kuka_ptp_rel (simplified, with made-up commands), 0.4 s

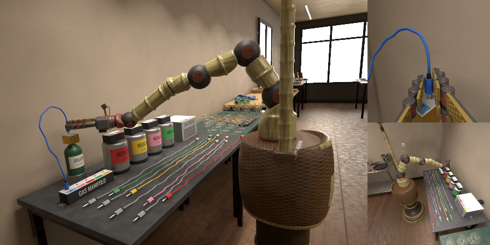R joints -18 34 68 21 138 42 33, 902 409 1044, 71 70 1, 70 -71 1, 16. Torso joints 207. Base. Camera -141 1105 1265, 50 -84 -21, -87 -50 -6

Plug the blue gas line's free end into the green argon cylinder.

PTP_REL {A1 -0.11, A2 2.97, A3 -1.47, A4 -0.08, A5 -0.45, A6 -1.52, A7 0.26}
GRIP(0.0)
